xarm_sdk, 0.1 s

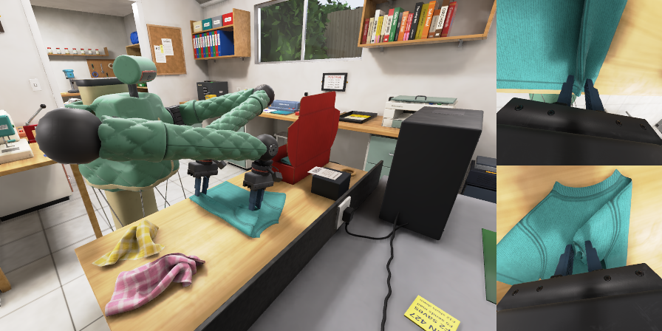R 757 -209 27, -9 -23 -97, -35 -90 25, 23. L 522 -192 26, -9 -23 -97, -35 -90 25, 22. Base. Camera 1003 -838 468, -36 85 -39, 92 38 -2
right.set_servo_cartesian([757.0, -209.0, 26.7, 165.4, 0.1, -21.2])
right.set_gripper_position(176)
left.set_servo_cartesian([522.1, -192.2, 25.8, 165.5, -0.1, -21.4])
left.set_gripper_position(169)
base.move(0.0, 0.0, 0.0)

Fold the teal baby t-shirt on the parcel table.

right.set_servo_cartesian([757.5, -207.3, 24.3, 172.3, -0.1, -21.3])
left.set_servo_cartesian([523.0, -189.8, 22.5, 172.4, 0.2, -21.4])
